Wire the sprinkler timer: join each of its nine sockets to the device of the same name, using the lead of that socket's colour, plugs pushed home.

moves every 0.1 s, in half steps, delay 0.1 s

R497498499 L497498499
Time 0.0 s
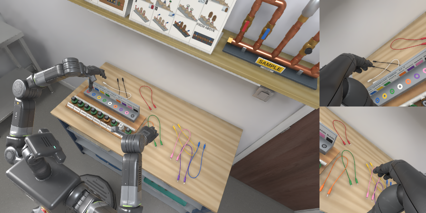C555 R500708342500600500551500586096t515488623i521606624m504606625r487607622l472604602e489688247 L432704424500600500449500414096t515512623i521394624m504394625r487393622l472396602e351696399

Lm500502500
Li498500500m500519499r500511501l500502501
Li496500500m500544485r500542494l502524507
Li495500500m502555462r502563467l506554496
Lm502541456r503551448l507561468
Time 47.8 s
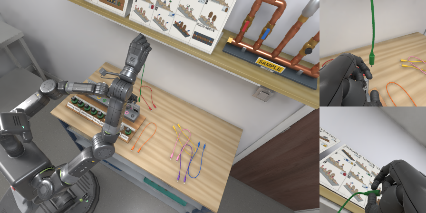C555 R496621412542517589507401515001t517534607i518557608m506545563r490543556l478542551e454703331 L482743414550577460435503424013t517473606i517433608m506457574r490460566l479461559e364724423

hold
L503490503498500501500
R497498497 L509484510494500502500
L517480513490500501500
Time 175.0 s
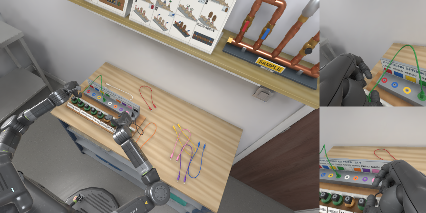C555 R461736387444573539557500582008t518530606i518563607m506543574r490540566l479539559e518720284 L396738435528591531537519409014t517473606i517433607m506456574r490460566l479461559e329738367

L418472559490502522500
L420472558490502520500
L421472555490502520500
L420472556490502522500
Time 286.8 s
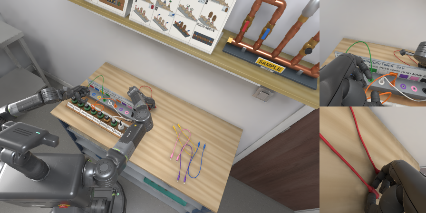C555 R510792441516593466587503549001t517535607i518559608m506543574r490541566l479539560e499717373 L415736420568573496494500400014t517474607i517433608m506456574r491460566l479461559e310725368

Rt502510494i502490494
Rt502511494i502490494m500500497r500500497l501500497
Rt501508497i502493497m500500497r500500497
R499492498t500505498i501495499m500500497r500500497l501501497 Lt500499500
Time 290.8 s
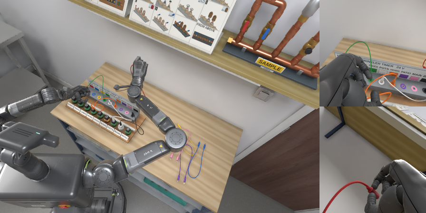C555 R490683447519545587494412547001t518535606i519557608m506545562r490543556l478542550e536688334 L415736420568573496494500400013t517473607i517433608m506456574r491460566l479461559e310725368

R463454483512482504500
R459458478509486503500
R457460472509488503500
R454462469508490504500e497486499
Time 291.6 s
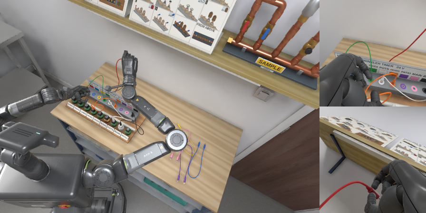C555 R473665438498534594491406533001t518535606i519557608m506545562r490543556l478542550e535685333 L415736420568573496494500400013t517473607i517433608m506456574r491460566l479461559e310725368

R469428477508486504500 L499498498
R474412479508484506500e494472496 L506498498500494500500
R479400482511484507500e492468496 L516498499500488500500
R482396483511482507500e490472501 L532498500500482500500
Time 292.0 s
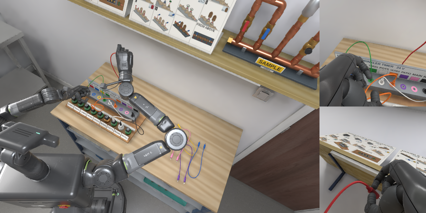C555 R467651434489528595492404527001t518535606i519557608m506545562r490543556l478542550e534681333 L416736420568573497496500400013t517473607i517433608m506456574r491460566l479461559e311725369

R484398484511482507500e488472502 L543500503500480500500
R487404485511484507500 L554498505500484500500
R485418486508486506500 L561498505500490500500
R488440489506490504500 L554498503
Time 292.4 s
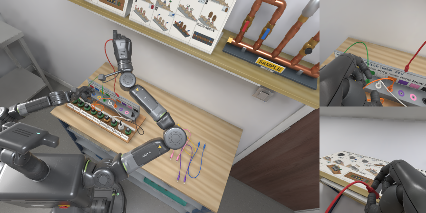C555 R463631431476520595493402519001t518535606i519557608m506545562r490543556l478542550e532675334 L424736422568573505508500400013t517473607i517433608m506456574r491460566l479461559e321726373

R491460490505494503500 L539498502
R494480494 L519496500
hold
L497498499
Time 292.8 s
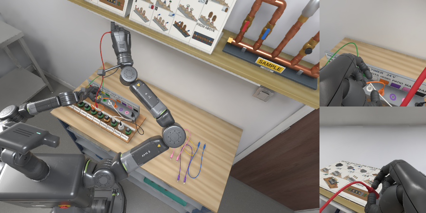C555 R462622430471517594495401516001t518535606i519557608m506545562r490543556l478542550e530672334 L433736422568573506509500400013t517473607i517433608m506456574r491460566l479461559e329726376

hold
hold
hold
hold
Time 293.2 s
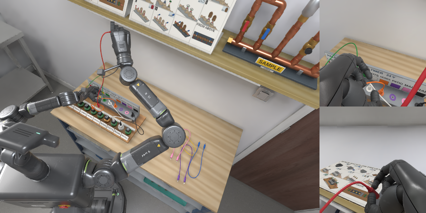C555 R462622430471517594495401516001t518535606i519557608m506545562r490543556l478542550e530672335 L433736423568573506509500400013t517473607i517433608m506456574r491460566l479461559e329726376

R497498497
hold
hold
hold
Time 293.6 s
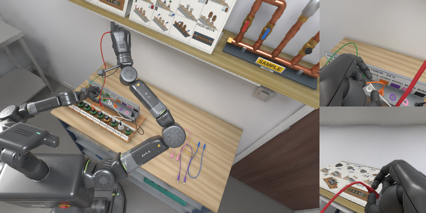C555 R462622430471517594495401516001t518535606i519557608m506545562r490543556l478542550e530673335 L433736423568573506509500400013t517473607i517433608m506456574r491460566l479461559e329726376

hold
hold
hold
hold
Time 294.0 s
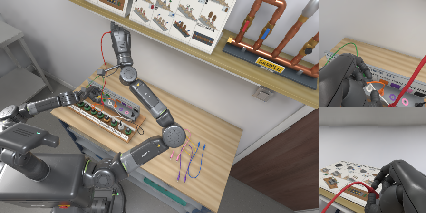C555 R462622430471517594495401516001t518535606i519557608m506545562r490543556l478542550e530673335 L433736423568573506509500400013t517473607i517433608m506456574r491460566l479461559e329726376

hold
hold
hold
hold
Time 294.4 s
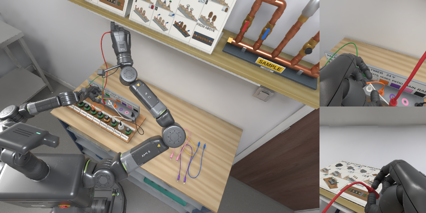C555 R462622430471517594495401516001t518535606i519557608m506545562r490543556l478542550e530673335 L433736423568573506509500400013t517473607i517433608m506456574r491460566l479461559e329726376

hold
hold
hold
hold
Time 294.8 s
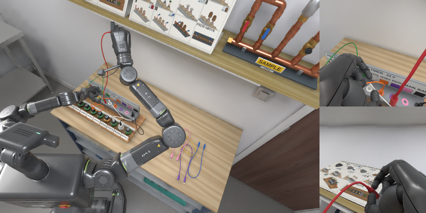C555 R462622430471517594495401516001t518535606i519557608m506545562r490543556l478542550e530673335 L433736423568573506509500400013t517473607i517433608m506456574r491460566l479461559e329726376

hold
hold
hold
hold
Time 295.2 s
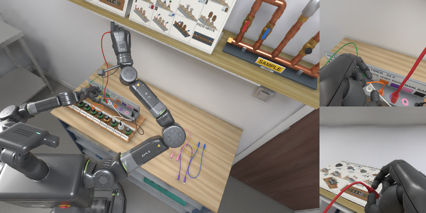C555 R462622430471517594495401516001t518535606i519557608m506545562r490543556l478542550e530673335 L433736423568573506509500400013t517473607i517433608m506456574r491460566l479461559e329726376

hold
hold
hold
hold
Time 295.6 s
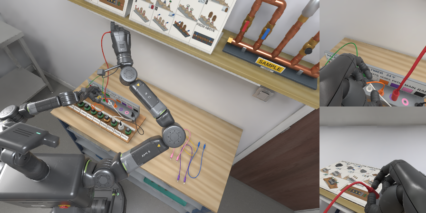C555 R462622430471517594495401516001t518535606i519557608m506545562r490543556l478542550e530673335 L433736423568573506509500400013t517473607i517433608m506456574r491460566l479461559e329726376

hold
hold
hold
hold
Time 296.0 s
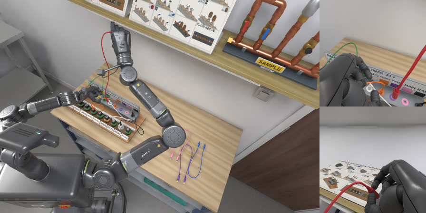C555 R462622430471517594495401516001t518535606i519557608m506545562r490543556l478542550e530673335 L433736423568573506509500400013t517473607i517433608m506456574r491460566l479461559e329726376

hold
hold
hold
hold
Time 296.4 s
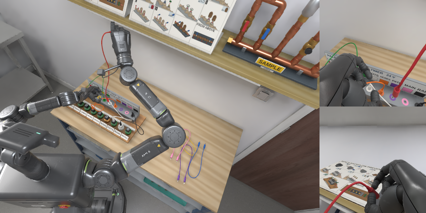C555 R462622430471517594495401516001t518535606i519557608m506545562r490543556l478542550e530673335 L433736423568573506509500400013t517473607i517433608m506456574r491460566l479461559e329726376

hold
hold
hold
hold
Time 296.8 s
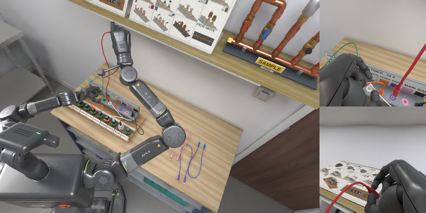C555 R462622430471517594495401516001t518535606i519557608m506545562r490543556l478542550e530673335 L433736423568573506509500400013t517473607i517433608m506456574r491460566l479461559e329726376

hold
hold
hold
L499498496
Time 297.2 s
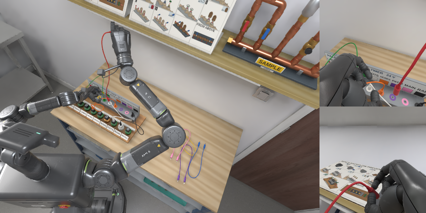C555 R462622430471517594495401516001t518535606i519557608m506545562r490543556l478542550e530673335 L433736423568573506509500400013t517473607i517433608m506456574r491460566l479461559e329726376

L508500493501498496500
L520502489501498491500
R497498497 L525502486501500489500
L525502486500500487500e512514498
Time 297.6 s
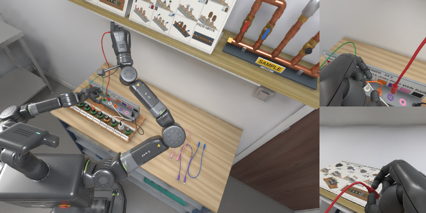C555 R462622430471517594495401516001t518535606i519557608m506545562r490543556l478542550e530673335 L435736422570571507510500401013t517473607i517433608m506456574r491460566l479461559e331728376

L525502486500500487500
L523502486500500487500
L513502489
hold
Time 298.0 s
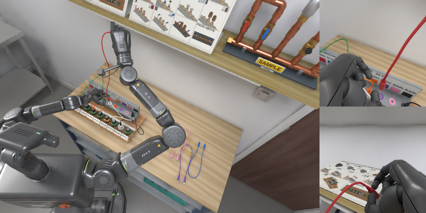C555 R462622430471517594495401516001t518535606i519557608m506545562r490543556l478542550e530673335 L441737419576565507510499401013t517473607i517433608m506456574r491460566l479461559e333731375

hold
Rt501504498i501495496
hold
hold
